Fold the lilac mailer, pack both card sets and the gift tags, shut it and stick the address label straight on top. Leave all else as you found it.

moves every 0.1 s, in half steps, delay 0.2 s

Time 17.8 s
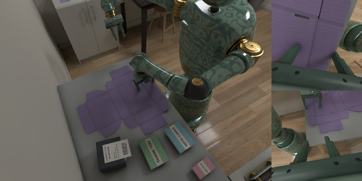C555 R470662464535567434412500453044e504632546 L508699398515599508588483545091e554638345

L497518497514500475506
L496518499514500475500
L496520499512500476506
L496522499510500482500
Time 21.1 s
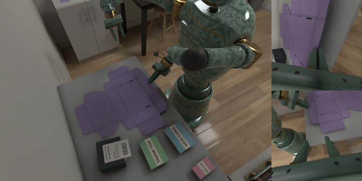C555 R469663463535567434412500453044e505632546 L514694401437570468563571532004e550611360

hold
R500502497502506491500 L503482503503500497500
R497504495504510483500 L505462507502500494500
R495508490506516468500 L507440511504500493500
R495510488509520458500 L508424515505500491500
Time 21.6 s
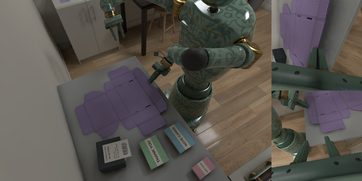C555 R469663463535567434411502455044e504632546 L514693401437571468563571532004e551610359

R493510486512524452500 L511412518508500488500
R492510485512524449500 L514404520508500488500
R490510484512524449500 L515404523509500487500
R490512484512526449500 L515402526507500485500
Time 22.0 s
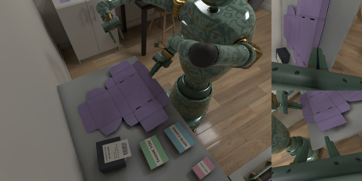C555 R468665461544560433410530468044e501634541 L515678403442576470567565535003e556601356

R490512484512526449500 L515404529509500484500
R489510485512526449500 L518404531509500484500
R487510484510524451500 L519410530509500487500
R487510484510524451500 L516420527508500488500
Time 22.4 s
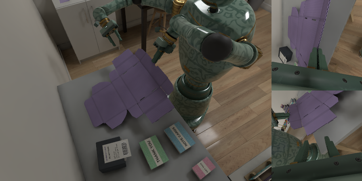C555 R465667458551547428423563487044e497637536 L518658408450583474573556538003e563591355

R487510484512526449500 L513438522506500490500
R487510484512526449500 L510456516505502491500
R486510483512526449500e495510488 L506478508
R486510483512524449500
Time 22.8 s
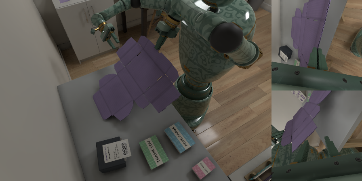C555 R462669454553534422450587504044e495640532 L522642414458588478578547541002e568584357

R486510483512526449500
R485512484510526451500
R485510484510524451500
R485510484512524449500
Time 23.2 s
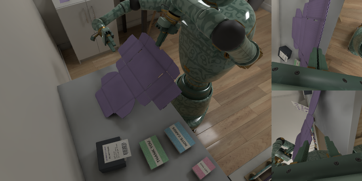C555 R460671451550522416482597516044e494643530 L522639415460589479579545541002e568583357

R485510484512524452500
R485512487511524457500
R488508490509518465500
R492506494505512475500
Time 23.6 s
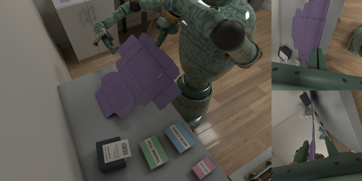C555 R456674447539512409526594523044e495646530 L522639415459589479579546541002e568583357

R495502496503506487500
hold
hold
R503500500
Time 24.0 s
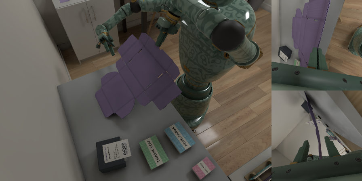C555 R453676446533509406545586524044e495647530 L522639415459589479579546541002e568583357

hold
R503498497
R509498487497496500500
R517498470494492498500
R528500448493484496500
R538498430490480494500e477514444
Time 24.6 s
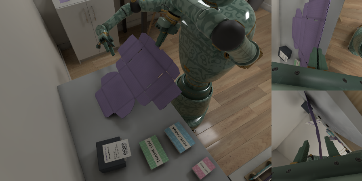C555 R454675445533509406545586524044e495648530 L522639415459589479579546541002e568583357

R544498417487476494500e477516428
R546498415487476494500
R547498414487476494500
R549500415488476492491
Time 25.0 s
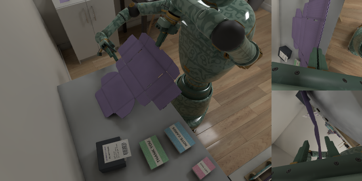C555 R461676431546500411545586524044e491651519 L522639415459589479579546541002e568584357

R545498423490480494500
R540498434493486496490
R530498452494492498500
R523498467497494497500
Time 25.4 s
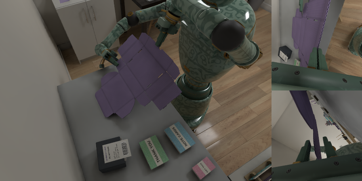C555 R470675414560491421545586524035e489656501 L522639415459589479579546541002e568583357

R513498482498498499500
hold
hold
R503498500500500500473
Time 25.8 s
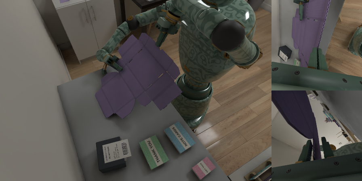C555 R475675406564488424545586524027e490658495 L522639415460589479579545541002e568583357

hold
hold
hold
hold
